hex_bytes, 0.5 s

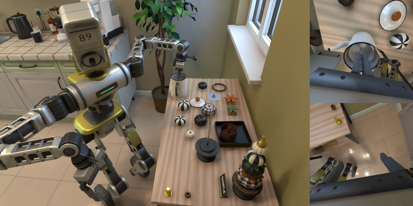R -237 667 392, 29 96 -8, -27 0 -96, 108. L 102 690 1130, -10 99 3, -23 1 -97, 6. Base. Camera 831, -5 62 78, 100 8 0

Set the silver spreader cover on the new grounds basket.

800800800800800800041800800800800800800B96800800800
